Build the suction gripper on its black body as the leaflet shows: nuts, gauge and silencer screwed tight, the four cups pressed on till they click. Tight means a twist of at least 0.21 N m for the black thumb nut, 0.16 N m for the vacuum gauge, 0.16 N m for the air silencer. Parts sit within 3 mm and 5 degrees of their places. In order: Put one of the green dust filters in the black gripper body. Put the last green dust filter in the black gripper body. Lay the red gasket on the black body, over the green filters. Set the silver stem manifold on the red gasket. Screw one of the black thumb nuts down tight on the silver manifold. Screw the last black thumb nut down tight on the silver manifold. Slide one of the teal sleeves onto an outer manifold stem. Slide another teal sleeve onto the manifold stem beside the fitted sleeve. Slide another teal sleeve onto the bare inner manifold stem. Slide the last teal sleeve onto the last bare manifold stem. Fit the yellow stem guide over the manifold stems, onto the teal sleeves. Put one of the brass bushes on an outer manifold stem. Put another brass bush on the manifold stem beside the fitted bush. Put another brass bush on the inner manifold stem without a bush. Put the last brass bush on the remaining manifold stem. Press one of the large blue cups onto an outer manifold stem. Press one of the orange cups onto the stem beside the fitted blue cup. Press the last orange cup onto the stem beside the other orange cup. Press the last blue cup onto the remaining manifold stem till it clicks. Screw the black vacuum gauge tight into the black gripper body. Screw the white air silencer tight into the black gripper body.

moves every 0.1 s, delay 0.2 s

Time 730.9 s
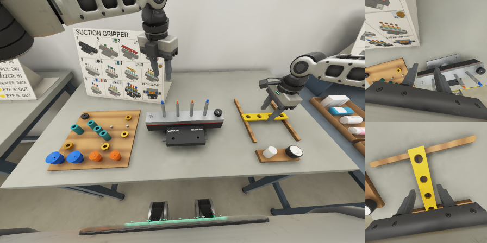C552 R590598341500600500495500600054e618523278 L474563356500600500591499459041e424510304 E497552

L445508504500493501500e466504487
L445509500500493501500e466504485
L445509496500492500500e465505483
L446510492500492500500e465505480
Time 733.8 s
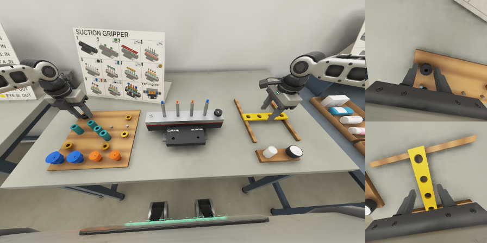C552 R590598341500600500495500600054e618523278 L389603340500600500600500505041e379528272 E497552

hold
hold
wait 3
L500493500
L502485500
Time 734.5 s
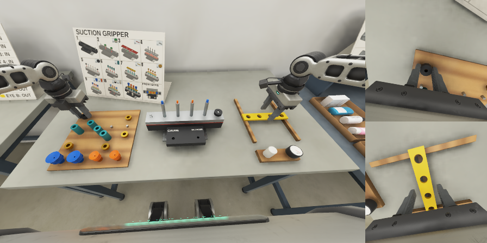C552 R590598341500600500495500600054e618523278 L389603341500600500600500505028e379528272 E497552

L508482499
L517484497e500490499
L531483495
L542481492
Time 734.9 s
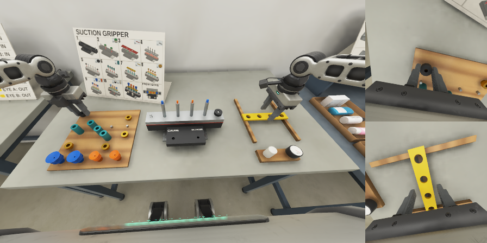C552 R590598341500600500495500600054e618523278 L392598340500600500600500505028e379525271 E497552

L547481491
L549483491
L550484491
L550484491e510489513
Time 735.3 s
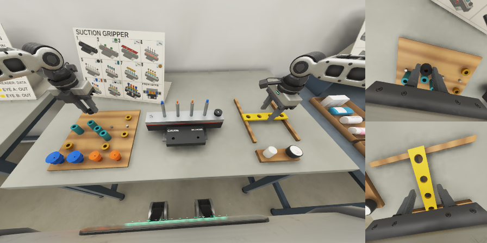C552 R590598341500600500495500600054e618523278 L410590337500600500600500505028e380522273 E497552

L550485491e513488516
L549487491e515491518
L550487491e518492520
L550487491e521490521
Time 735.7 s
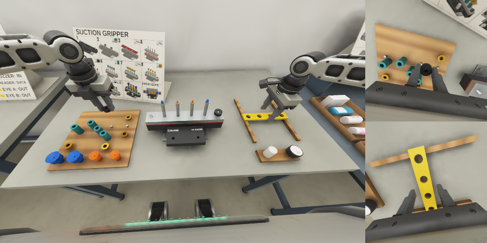C552 R590598341500600500495500600054e618523278 L429584333500600500600500505028e384518278 E497552

L550488491
L549490490
L544493491
L538496493
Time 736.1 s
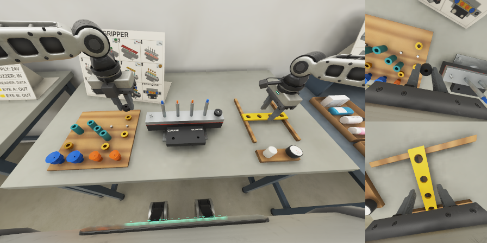C552 R590598341500600500495500600054e618523278 L453578329500600500600500505028e396514290 E497552

L528500495
L518504497
L508508499
L502510500
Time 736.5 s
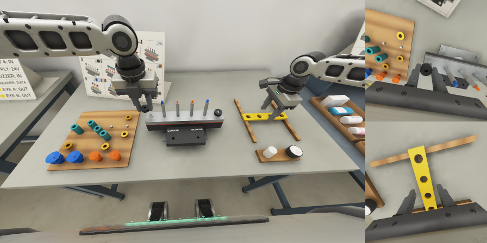C552 R590598341500600500495500600054e618523278 L468577326500600500600500505028e404513295 E497552

hold
L500502500
L500500500
Le501497500
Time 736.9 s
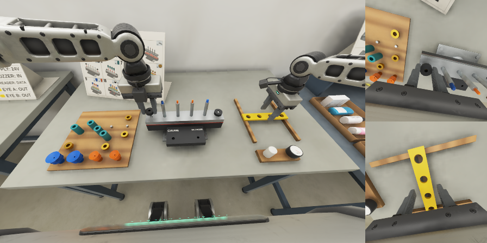C552 R590598341500600500495500600054e618523278 L469580326500600500600500505028e404514296 E497552

hold
hold
hold
L500501500
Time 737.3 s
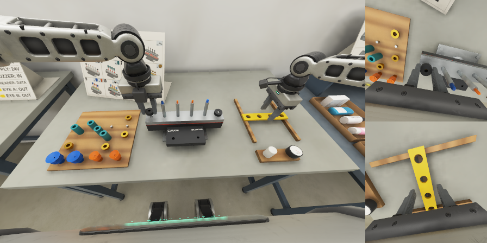C552 R590598341500600500495500600054e618523278 L469580326500600500600500505028e404514296 E497552

L500502499
L500504499
L500506500
hold
hold
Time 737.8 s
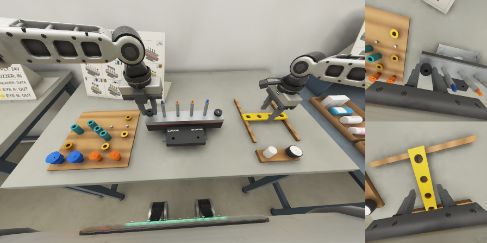C552 R590598341500600500495500600054e618523278 L469581326500600500600500505028e404515296 E497552

hold
L500503500
L500505500500503500500
L500504500500515500500
L500501500500530500500
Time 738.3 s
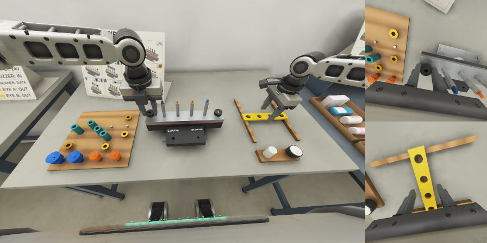C552 R590598341500600500495500600054e618523278 L469583326500600500600500505028e404515296 E497552

L500501500500543500500e500500500
L500501500500551500500
L500501500500555500500
L500501500500556500500
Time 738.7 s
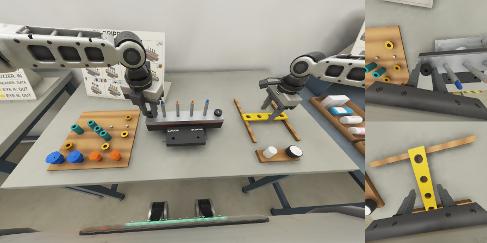C552 R590598341500600500495500600054e618523278 L469583326500600500590500456028e404516296 E497552

L500501500500556500500e500501500
L499501500500556500500
L500501500500556500500
L500501500500556500500
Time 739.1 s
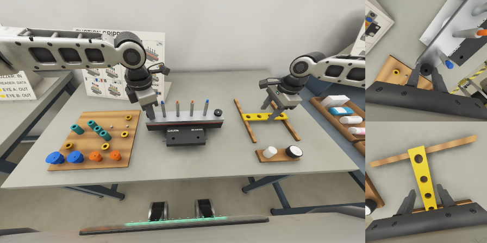C552 R590598341500600500495500600054e618523278 L469583326500600500528500404028e404517296 E497552

L500501501500556500500e500500500
L500501501500556500500
L500501501500556500500
L500501501500555500500
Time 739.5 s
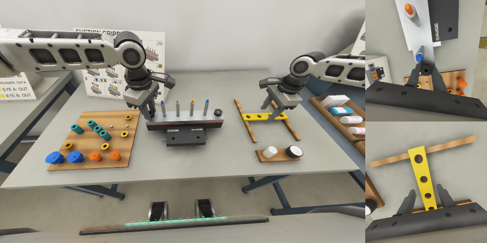C552 R590598341500600500495500600054e618523278 L469583326500600500448500415028e404518296 E497552

L500501501500555500500e500500500
L500501501500556500500
L500501501500556500500
L500501501500555500500
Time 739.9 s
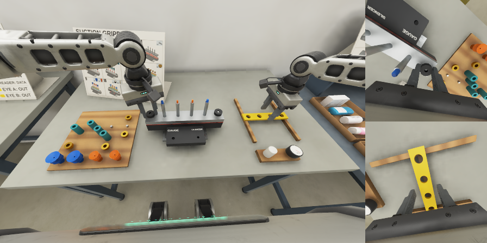C552 R590598341500600500495500600054e618523278 L469583326500600500402500481028e404519296 E497552

L500501501501548500500e500500500
L500501501501538500500
L500501501500522500500
hold
